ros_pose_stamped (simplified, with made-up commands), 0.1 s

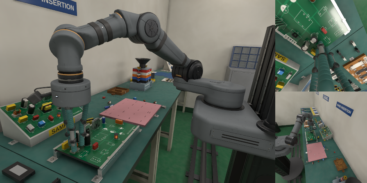R 476 355 54, 1 0 -100, -100 0 -1, 22. Base. Camera 152 669 353, 36 -89 -28, -92 -39 5
pose: {position: {x: 0.4763, y: 0.3555, z: 0.0539}, orientation: {x: -0.708, y: 0.706, z: -0.002, w: 0.001}}
gripper: {position: 0.0217}
base: {forward: 0.0000, left: 0.0000, turn_left: 0.000}

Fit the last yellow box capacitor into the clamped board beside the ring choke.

pose: {position: {x: 0.4763, y: 0.3555, z: 0.0749}, orientation: {x: -0.707, y: 0.707, z: -0.002, w: 0.002}}
base: {forward: 0.0000, left: -0.0001, turn_left: 0.000}
